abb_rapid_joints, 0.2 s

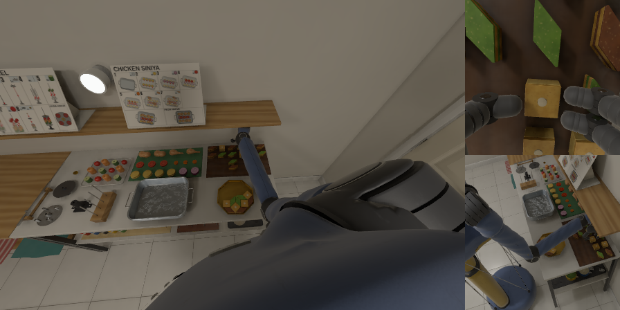R joints 14 9 10 88 25 -105 -10, 734 -458 39, 0 1 -100, 91 -43 0, 43, tips 0 -34 159, 15 32 160, -15 32 160. Torso joints 930. Base. Head -29 52. Camera 122 -43 949, 54 -30 -79, -48 -88 0
MoveAbsJ [14.3,8.8,9.6,88.2,24.6,-105.0,-10.2], vmax, fine, tool0;
g_MoveTo 43.3;
Set_thumb [0.0,-33.7,159.0];
Set_index [15.2,32.1,159.9];
Set_middle [-15.2,32.1,160.3];
Set_torso [930.2];
Set_base [0.0,0.0,0.0];
Set_head [-28.7,51.5];

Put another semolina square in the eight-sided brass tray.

MoveAbsJ [14.1,8.6,9.7,88.0,24.6,-104.5,-10.3], vmax, fine, tool0;
g_MoveTo 43.5;
Set_thumb [0.0,-34.2,159.1];
Set_index [15.2,31.4,160.6];
Set_middle [-15.2,32.2,160.3];
Set_head [-28.6,51.6];
